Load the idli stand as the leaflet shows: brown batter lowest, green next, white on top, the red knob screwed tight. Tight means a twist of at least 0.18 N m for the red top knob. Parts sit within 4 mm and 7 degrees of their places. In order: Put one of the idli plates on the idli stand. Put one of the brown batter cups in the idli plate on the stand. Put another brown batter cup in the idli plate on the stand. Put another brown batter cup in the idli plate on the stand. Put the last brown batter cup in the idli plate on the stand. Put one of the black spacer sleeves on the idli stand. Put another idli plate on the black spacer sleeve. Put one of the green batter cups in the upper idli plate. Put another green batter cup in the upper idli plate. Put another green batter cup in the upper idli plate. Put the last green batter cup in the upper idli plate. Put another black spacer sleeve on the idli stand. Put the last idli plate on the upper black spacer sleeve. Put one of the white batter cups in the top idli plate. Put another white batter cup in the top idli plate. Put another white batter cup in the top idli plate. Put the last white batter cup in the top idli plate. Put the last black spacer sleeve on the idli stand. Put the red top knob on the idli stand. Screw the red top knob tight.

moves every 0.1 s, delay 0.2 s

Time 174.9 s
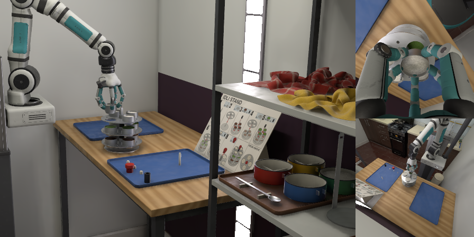C514 R426628801505600503466498594051t500467646i532490646m520528646r480528646l468490646e338510792

hold
R500505499
R500515498500499500500
R500521498
R500521499
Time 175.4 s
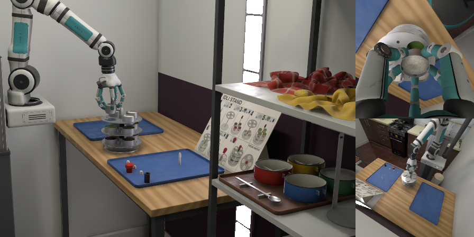C514 R426630801505600503466498594051t500467646i532490646m520528646r480528646l468490646e340511792

R500517499
R499513499
R499508499t500508497i491503497m494492497r506492497l508503497
Rt500499500i499500500m500499500r500499500l501500500
R500500500i501500500m500501500r500501500l499500500
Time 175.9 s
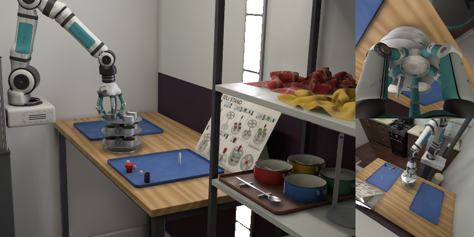C514 R426639800504600503465498594051t500467646i532490646m520528646r480528646l468490646e346511793

hold
Rt500499500i501500500m500500499r500500499l499500500
Rm501501500r499500500
Rt500496500i504499500m502503500r497503500l496499500
Rm502503500
Ri502499500m501502500r499502500l498499500
hold
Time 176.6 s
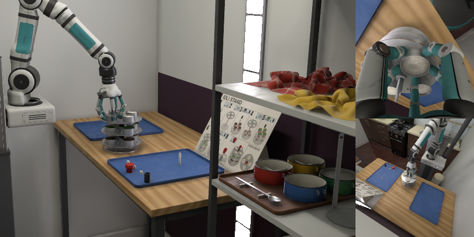C514 R426640800504600503465498594060t500463647i536489647m522531647r478531647l465489647e346511793

hold
hold
R499486498
R500473495
R504472484l499500500
R508480472500500501500t500499500
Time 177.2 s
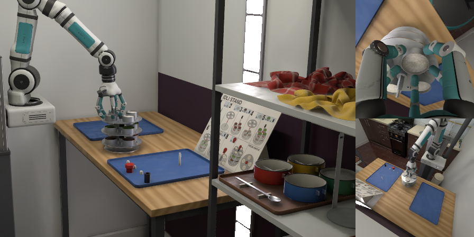C514 R427634800505600503465498594062t500461647i537488647m523532647r477532647l463488647e342511792

R515492461
R519502454499501501500
R520508451
R519510451499501500500
R519512451499502500500
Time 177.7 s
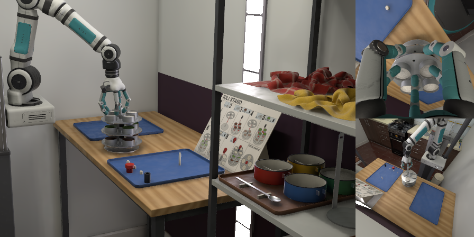C514 R435631780503600503466498594063t500460647i537488647m523532647r477532647l462488647e349512790

R519513452t500502500i498501500m499498500r501499500l502500500
R520514452499501501500t500506500i495502500m497496500r503496500l505501500
R520514453499501501500t500509500i492503500m495493500r505493500l508502500
R520515453498502500500t500510500i490503500m494492500r506491500l510503500
R520516454t500505500i495501500m497496500r503496500l505502500
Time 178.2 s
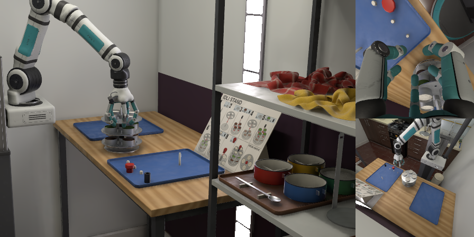C514 R446638754502600503469498595054t500466647i533490647m520529647r479529647l467489647e366517780

R520517454499501500500t500505500i495501500m497496500r503496500l505502500
R521518455499502500500t500503499i497501499m498497499r502497499l503501499
R521519456t500507497i491503496m495492496r505492496l509503496
R521520458499501500500t500501500i499501500m499498500r501498500l502501500
R521521458499501500500t500503499i496501499m498497499r502497499l504501499
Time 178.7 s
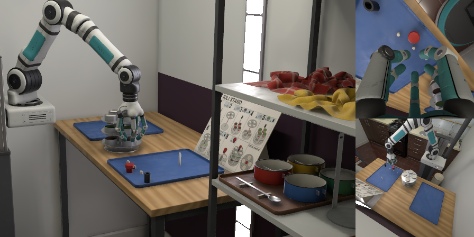C514 R457648730501600502471499596035t500475646i524492646m515521645r485521645l475492645e381528767

R521521458499502500500t500498502i503499502m502503502r498503502l497499502
R519520460t500498501m501501501r499502501l498499501
R517518463498501500500
R514515470
R511511476
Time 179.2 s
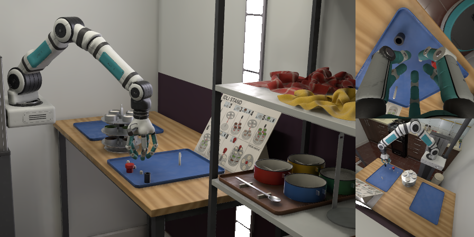C514 R469659708500600501473499596036t500474647i524492646m515521646r485521646l476492646e394545754

R507507483
R504504489
R501502495
hold
hold
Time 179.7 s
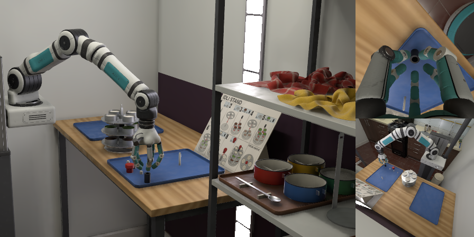C514 R473663699500600500473500596036t500474647i525492647m515521646r485521646l475492646e397554750

hold
hold
hold
R498498501
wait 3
R500507505
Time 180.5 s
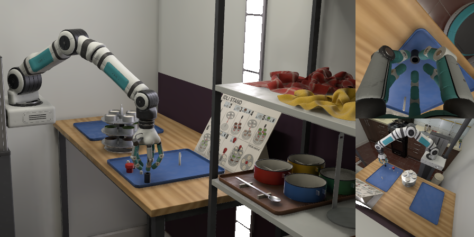C514 R473663700500600500474500596036t500474647i525492647m515521646r485521646l475492646e397553750

R501515508
R501519506
R500517502t500502500i498501500m499499500r501499500l501501500
R499512501t500505500i495502500m497497500r502497500l504502500
R498508501t500505500m497497500
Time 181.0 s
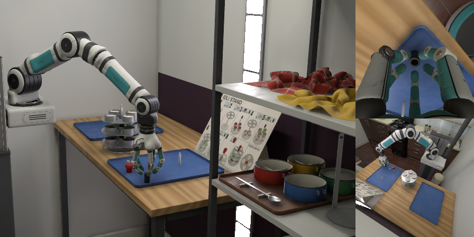C514 R473671702500600500474500596036t500474647i524492647m515521646r485521646l475492646e399556749

Rt500505500i495501500m497496500r503496500l504501500
R499500500t500505500i495501500m497496500l504501500
Rt500505500i495501500m497496500r503496500l504501500
Rt500505500i495502500m497496500r503496500l504501500
R499499501t500501500i495502500m500499500r503496500l505501500
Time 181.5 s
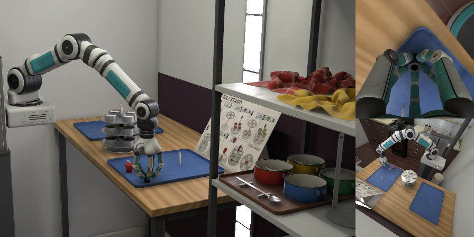C514 R473673702500600500474500596022t500482647i517494647m511516647r488516646l481494647e400558749

Rt500502499i497501499m499497499r501499499l502501499
R499497501t500506496i493502495m496493495r504495496l506502496
R498485501t500509495i488504492m492490493r506491494l510504494
R498471504500501500500t500509495i487504492m492489493r507490493l511504493
R494465516500502500500l511504494
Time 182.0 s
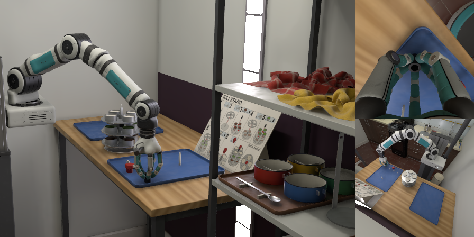C514 R473671702500600500474500596019t500484646i515495646m510514646r489515646l483494646e399556750

R490466530500503500500i489503494
R486468540500504500500r507491494
R485469544500506500500
R484471547501507500500
R484473547501507500500
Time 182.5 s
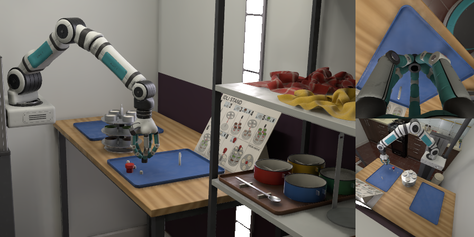C514 R468654718501600499480501598018t500484646i515495646m510514646r489514646l483494646e391539760

R484474548501507501500
R484475548501507501500
R484475549501507500500
R484476549500507500500
R484476549500508501500
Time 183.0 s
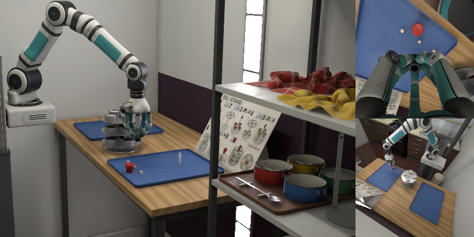C514 R460640743501600500493500600018t500484646i515495646m510514646r489514646l483494646e378524774

R484477549501508501500i488502494m492491494l510505494
R484477549501508500500
R483478549501507500500
R483478549501507500500
R484479549501507501500
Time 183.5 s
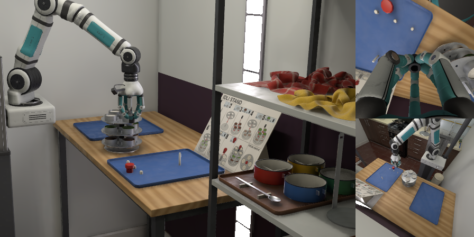C514 R451628769501600499507501600018t500484646i515495646m510514646r489515646l483495646e363516786

R484480549501507501500
R484481549501507500500
R484483548501507500500
R485486545501506501500
R488492539501504501500
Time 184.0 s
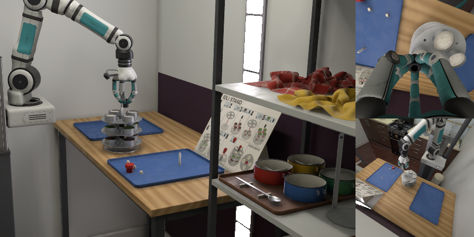C514 R442618795501600499520500598018t500484646i515495646m510514646r489515646l483495646e350512792

R490498531501503500500
R494504519501502500500
R497507509
R499505503
hold
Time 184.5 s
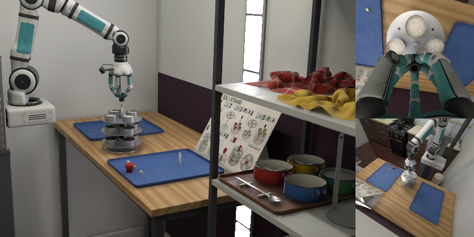C514 R437618810500600500525500597018t500484646i515495646m510514646r489515646l483495646e347511794

hold
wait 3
R500500498
hold
R500500498
hold
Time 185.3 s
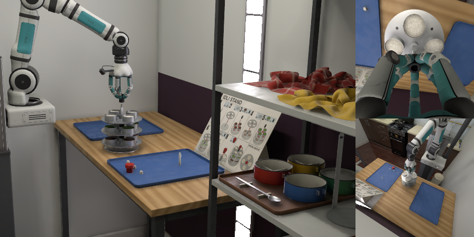C514 R438619810500600500525500597018t500484646i515495646m510514646r489515646l483495646e347511794

hold
R499505499m491491494r508491494
R498511498
R499513498
R499512499
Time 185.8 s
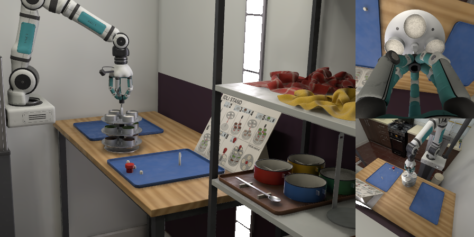C514 R437621809500600500525500597018t500484646i515495646m510514646r490515646l483495646e348512794

R500512499
R499513499
R499516499
R499518499
R500515499
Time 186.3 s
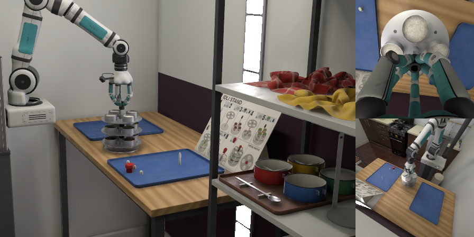C514 R437629809500600500525500597018t500484646i515495646m510514646r490515646l483495646e352512795

R500510499t500506497i490501495m493493495r506493496l507504496
R499505499t500502499i497500499m497498499r502498499l503501499
Rt500499500i501500500m500501500r500500499l499500500
Rr500501500
Rt500499500i501500500m501501500r500501500
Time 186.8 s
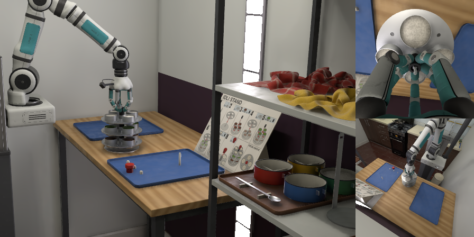C514 R437634809500600500525500597021t500483646i516495647m511515647r489516646l482494646e355513795

Rt500499500i501499500r500501500l499500500
Rt500497500i503499500m502502500r498502500l497499500
Rt500493500i508497500m504505500r495506500l492497500
Rt500493500
Rr497503500l496499500
Rr499500500
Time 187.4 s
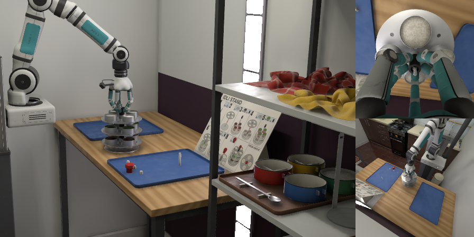C514 R437634809500600500525500597030t500478646i521493647m514519647r486520646l477493646e355513795

Rt500499500r500499500
Rl500500501
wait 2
R500484499t500496500i503499500m502503500r498503500l497499500
R502470497t500494501i506498500m504505500r497505501l495498500
R511469490500498500500t500495500m503504500
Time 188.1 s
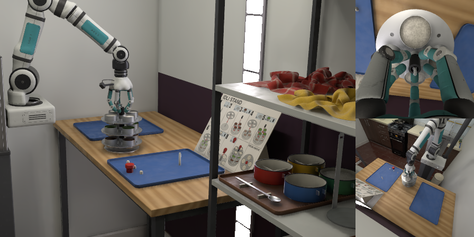C514 R438632809500600500525500597037t500473646i525492647m516522647r484521646l474492647e353513795

R521479481500495500500i503499500r498503500
R531493471500490500500
R536506463500486500500
R533515458499484500500
R527519455499483500500
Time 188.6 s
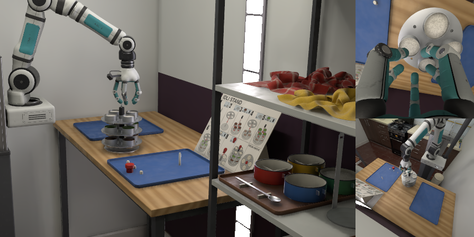C514 R450624798500600501512499599047t500468646i530490647m519526647r481526646l470490647e360514793

R518521452500482499500
R511523450500481499500
R504524449499481499500
R500525449499481499500
R495525449499481500500
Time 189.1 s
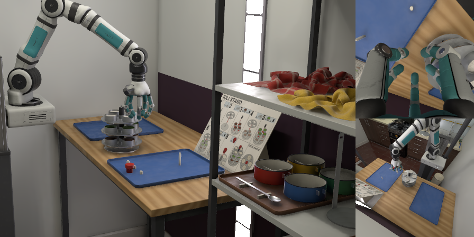C514 R460636773500600501479499598048t500468646i530490647m519526647r481526646l470490647e374520786

R493524450499481500500
R491524450499481499500
R489525451500482499500
R489525453500483500500
R491524457499485500500
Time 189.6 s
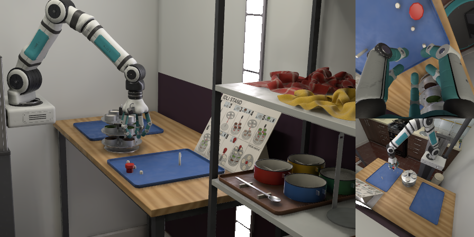C514 R457649746500600501446499584048t500468646i530490647m519526647r481526646l470490647e380526774

R494522465499488499500
R495520474499491499500
R497516485499494500500
R498513494499496500500
R498507499
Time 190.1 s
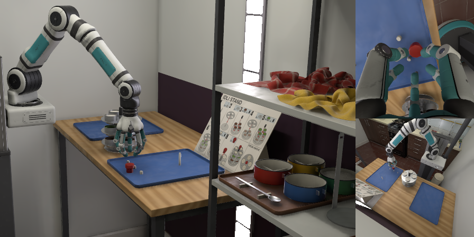C514 R454661729500600501430499572048t500468646i530490647m519526647r481526646l470490647e386532765

R498502501
hold
hold
hold
hold
R499498501
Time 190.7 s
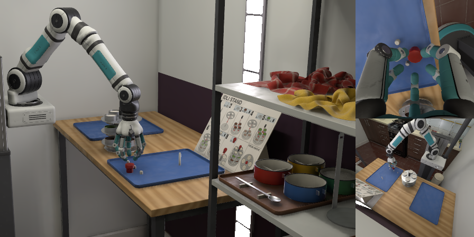C514 R454663729500600500429500570048t500468646i530490647m519526647r481526646l470490647e386533764

R498498502
hold
hold
hold
R499508500
R499517500
